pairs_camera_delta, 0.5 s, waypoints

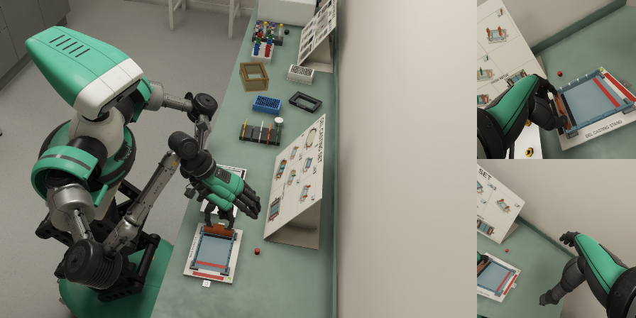R -27 114 1068, -6 71 70, 98 16 -8, 96, tips 15 -24 116, 21 118 117, 4 119 118, -13 119 114, -28 115 94. L -64 221 1427, -9 86 50, -98 -16 9, 34, tips 15 -13 124, 15 -81 126, 6 -43 74, -9 -40 66, -21 -39 59. Base. Camera 2031, 6 -71 -70

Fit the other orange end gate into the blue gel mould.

R: position x=+0 y=+0 z=+0 thumb thumb_x=+0 thumb_y=+0 thumb_z=+0 index index_x=+0 index_y=+1 index_z=+0 ring ring_x=+0 ring_y=+1 ring_z=+0 little little_x=+1 little_y=+0 little_z=+0 | L: position x=+3 y=-29 z=-25 rotation rx=+0.0 ry=-0.2 rz=-0.2 grip=+1 thumb thumb_x=+0 thumb_y=+0 thumb_z=+0 index index_x=+0 index_y=+0 index_z=+0 middle middle_x=+0 middle_y=+0 middle_z=-1 ring ring_x=+0 ring_y=+0 ring_z=+0 little little_x=+0 little_y=+0 little_z=+0 | base forward=+0 left=+0 turn_left=+0.0
